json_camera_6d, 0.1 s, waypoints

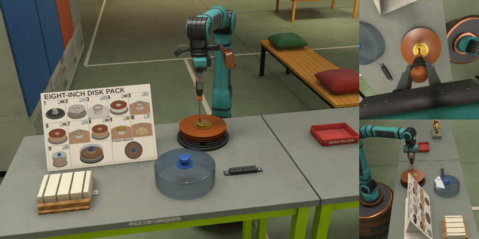R 79 -140 1461, 4 88 47, -6 -46 88, 31. Base. Camera 814, -3 -88 -47
{"arm": {"position": [0.079, -0.140, 1.461], "rotation": [-0.997, 0.065, -0.036, -0.062, -0.463, 0.884], "gripper": 0.031}, "base": [0.000, 0.000, 0.000]}

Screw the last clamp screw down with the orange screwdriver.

{"arm": {"position": [0.080, -0.137, 1.463], "rotation": [-0.905, -0.167, 0.392, 0.425, -0.431, 0.796], "gripper": 0.021}, "base": [0.000, 0.000, 0.000]}
